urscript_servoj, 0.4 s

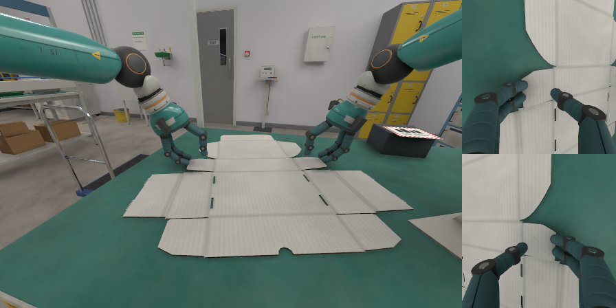R joints 95 57 -103 66 -53 46 -80, 623 -240 38, 18 35 -92, 10 -94 -33, 37, tips 0 -27 145, 12 26 147, -12 29 147. L joints 81 46 -71 73 -88 55 -51, 612 99 39, 20 -41 -89, -5 -91 41, 37, tips 0 27 146, 12 -25 147, -12 -29 148. Torso joints 462. Base. Head 0 26. Camera 199 0 240, 90 0 -43, 0 -100 0
servoj([1.6602, 0.9953, -1.7950, 1.1568, -0.9272, 0.8077, -1.4031]) # right
rq_move(180) # right
set_thumb([0.000, -0.027, 0.145]) # right
set_index([0.012, 0.026, 0.147]) # right
set_middle([-0.012, 0.029, 0.147]) # right
servoj([1.4134, 0.8037, -1.2332, 1.2686, -1.5272, 0.9641, -0.8984]) # left
rq_move(180) # left
set_thumb([0.000, 0.027, 0.146]) # left
set_index([0.012, -0.025, 0.147]) # left
set_middle([-0.012, -0.029, 0.148]) # left
set_torso([0.462])
set_base([0.000, 0.000, 0.0000])
set_head([-0.0013, 0.4499])

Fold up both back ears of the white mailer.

servoj([1.6959, 1.0004, -1.8258, 1.1797, -0.8989, 0.8012, -1.3945]) # right
rq_move(211) # right
set_thumb([0.000, -0.027, 0.146]) # right
set_index([0.012, 0.025, 0.147]) # right
set_middle([-0.012, 0.019, 0.145]) # right
servoj([1.4339, 0.8058, -1.2371, 1.2945, -1.5435, 0.9672, -0.8509]) # left
rq_move(209) # left
set_thumb([0.000, 0.027, 0.145]) # left
set_index([0.012, -0.025, 0.146]) # left
set_middle([-0.012, -0.020, 0.145]) # left
set_base([0.000, 0.000, 0.0001])
